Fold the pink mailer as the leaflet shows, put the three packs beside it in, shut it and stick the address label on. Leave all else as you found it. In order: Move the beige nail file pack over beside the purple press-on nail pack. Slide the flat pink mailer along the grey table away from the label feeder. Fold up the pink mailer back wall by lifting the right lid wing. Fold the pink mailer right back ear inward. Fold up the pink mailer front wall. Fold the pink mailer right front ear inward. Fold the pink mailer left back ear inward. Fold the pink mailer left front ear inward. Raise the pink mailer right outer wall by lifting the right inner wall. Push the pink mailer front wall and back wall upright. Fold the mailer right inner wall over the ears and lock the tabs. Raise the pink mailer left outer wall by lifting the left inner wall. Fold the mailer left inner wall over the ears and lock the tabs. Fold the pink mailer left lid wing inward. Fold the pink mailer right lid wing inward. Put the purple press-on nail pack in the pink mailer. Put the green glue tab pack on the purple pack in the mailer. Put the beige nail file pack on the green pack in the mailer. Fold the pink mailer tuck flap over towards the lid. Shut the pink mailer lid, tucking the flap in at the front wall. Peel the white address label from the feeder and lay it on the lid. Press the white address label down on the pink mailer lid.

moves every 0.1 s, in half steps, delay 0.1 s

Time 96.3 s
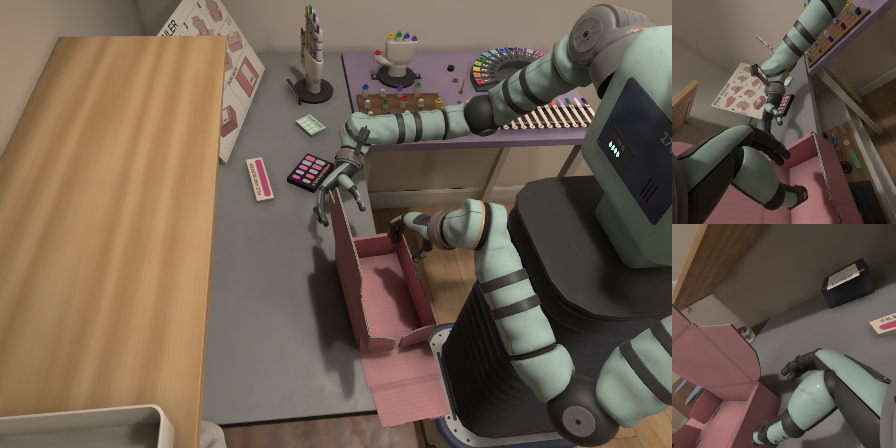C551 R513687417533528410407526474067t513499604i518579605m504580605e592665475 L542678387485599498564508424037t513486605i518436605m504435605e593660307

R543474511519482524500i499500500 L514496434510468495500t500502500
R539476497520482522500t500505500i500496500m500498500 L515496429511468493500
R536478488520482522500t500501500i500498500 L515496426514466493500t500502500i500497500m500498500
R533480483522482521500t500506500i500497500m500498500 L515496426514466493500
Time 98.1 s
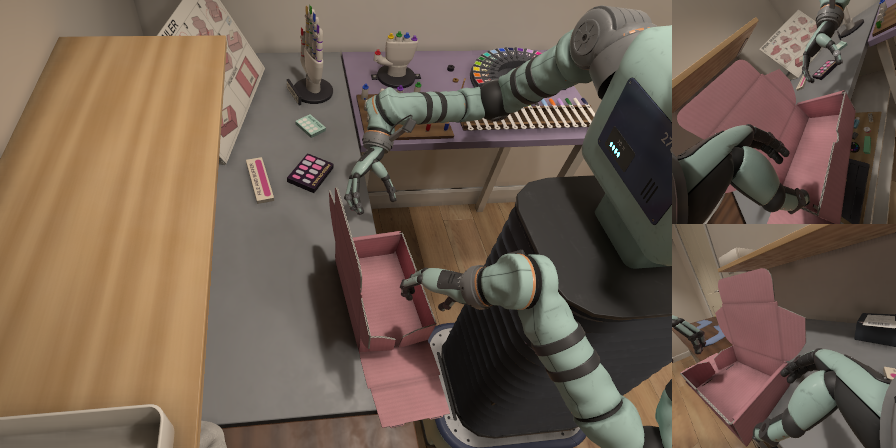C551 R528680417537563431410505456063t512501605i518577605m504577605e599663485 L547677360493599509592510462045t512490605i518432605m504432605e614664292

R514492483515488513500 L508498460511480499500
R518490476521484518500e484496497 L509500442515472497500t500502500i500498500m500498500
R516488472524482518500e480496493 L506502437518470497500
R515490470524482518500t500502500i500499500m500499500 L502504436517470499500
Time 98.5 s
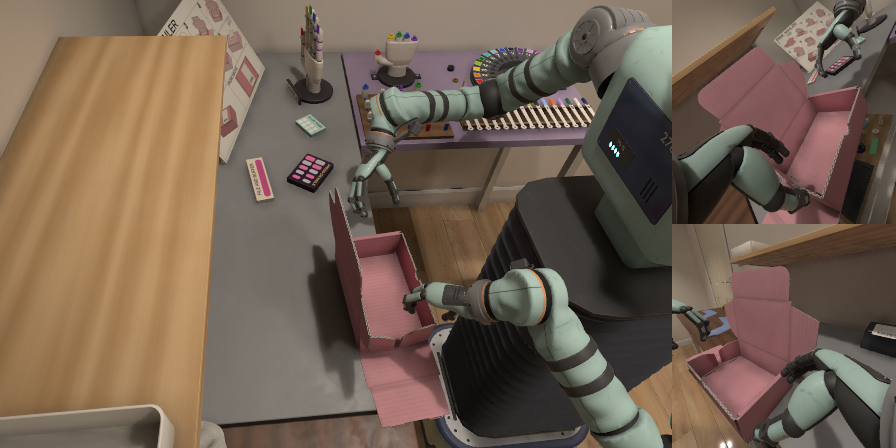C551 R530679415537570439413503451063t512501605i518577605m504577605e598662485 L548678354493599514595511472045t512490605i518431605m504432605e621664289

R513492469523482519500t501509500i500495500m500497500 L497504435518470500500
R514492468522482521500t500503500i500499500m500499500 L497508435518472500500t500501500
R516492466522482521500t500499500 L499512433518472500500
R514494465522480521500 L498526428519470503500
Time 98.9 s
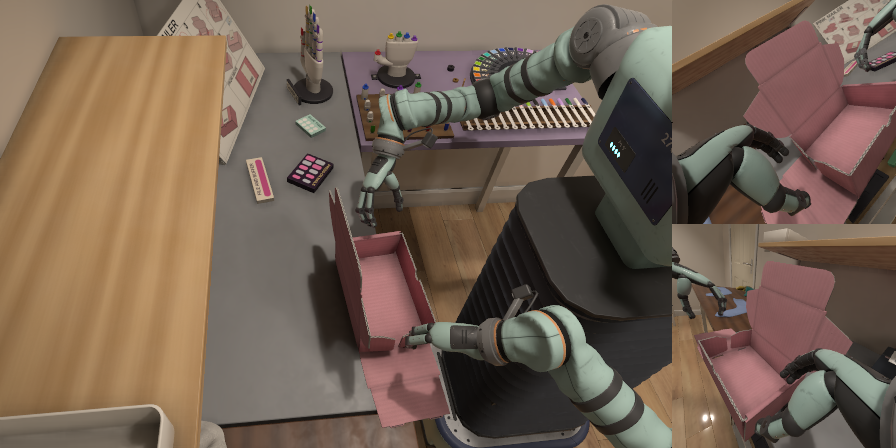C551 R533678408531586460421501439056t513506605i517574605m504575605e593661484 L547679339489595528599512499049t512491605i518430605m504430605e633663284

R513494463520480520500 L498544425517470504500
R512494461520482520500 L501542440513476503500
R509498461519482521500 L500518472
R507502461517480520500
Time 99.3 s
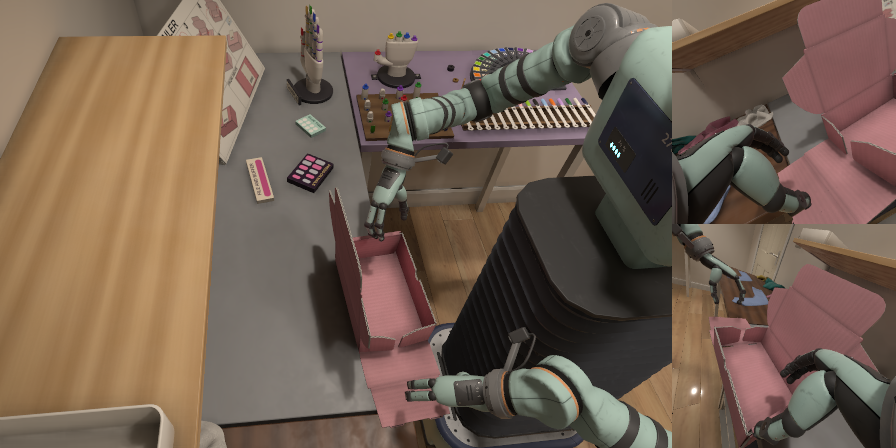C551 R535678401523594477430500429060t513503605i518576605m504576605e586660479 L547686325481591537597512519049t512492605i518430605m504430605e645662284

R505506457516478519500e478504461
R503510456514480520500e482508459
R501512456515482523500e485508461
R495524454515482526500t500498500i500502500m500502500
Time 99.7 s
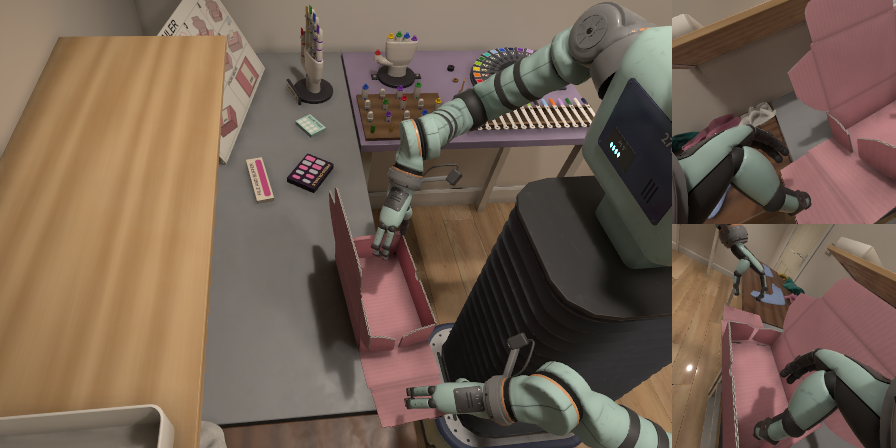C551 R535680391509599494443500418060t513503605i518576605m504576605e581660471 L546688323480591537597512522049t512492605i518430605m504430605e646663284

R484544447516484527500
R478560452513488524500t500497500i500502500m500502500
R479570466507492519500t500498500 L502498501
R489566483504496511500m500501500
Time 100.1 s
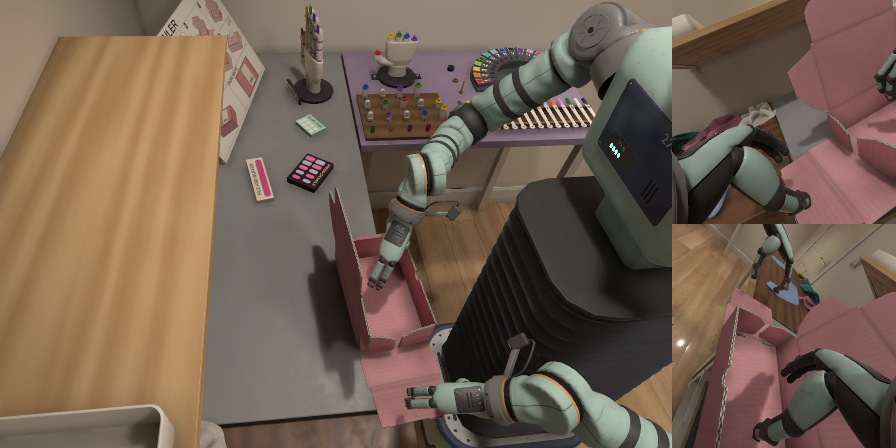C551 R531690380490599506453501412064t512501605i518578605m504578605e579662461 L546688323480591537597512522049t512492605i518430605m504430605e646663284

R497554495
R502540501
R502526504499500502500
R502516504
